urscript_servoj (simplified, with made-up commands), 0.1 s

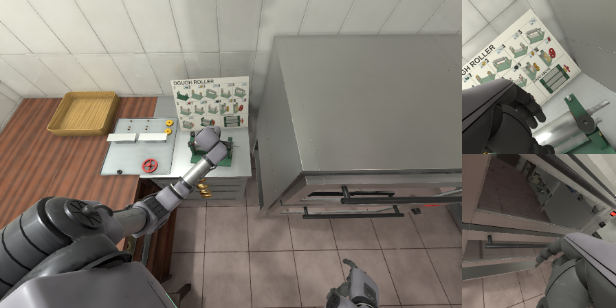R joints -15 6 125 4 -74 4, 390 -290 218, 0 0 -100, 100 0 0, 62, tips 15 -6 124, 25 99 125, 5 44 74, -11 40 66, -27 37 59. L joints 4 12 93 -13 -70 45, 492 407 175, 0 -1 -100, -76 -66 0, 32, tips 15 -23 125, 23 -71 125, 5 -71 125, -11 -40 66, -27 -37 59. Torso joints 746. Base. Head 43 63. Camera 206 43 939, 33 31 -89, 68 -73 0
right: servoj([-0.2539, 0.1030, 2.1895, 0.0653, -1.2865, 0.0638])
right: rq_move(89)
right: set_thumb([0.015, -0.006, 0.124])
right: set_index([0.025, 0.099, 0.125])
right: set_middle([0.005, 0.044, 0.074])
right: set_ring([-0.011, 0.040, 0.066])
right: set_little([-0.027, 0.037, 0.059])
left: servoj([0.0732, 0.2012, 1.6257, -0.2316, -1.2140, 0.7805])
left: rq_move(169)
left: set_thumb([0.015, -0.023, 0.125])
left: set_index([0.023, -0.071, 0.125])
left: set_middle([0.005, -0.071, 0.125])
left: set_ring([-0.011, -0.040, 0.066])
left: set_little([-0.027, -0.037, 0.059])
set_torso([0.746])
set_base([0.000, 0.000, 0.0000])
set_head([0.7531, 1.0988])

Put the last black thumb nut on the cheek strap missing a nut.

right: set_index([0.025, 0.098, 0.125])
right: set_little([-0.027, 0.038, 0.059])
left: servoj([0.0920, 0.2016, 1.5774, -0.3548, -1.3345, 1.0611])
left: set_index([0.022, -0.072, 0.126])
set_base([0.000, 0.000, -0.0005])
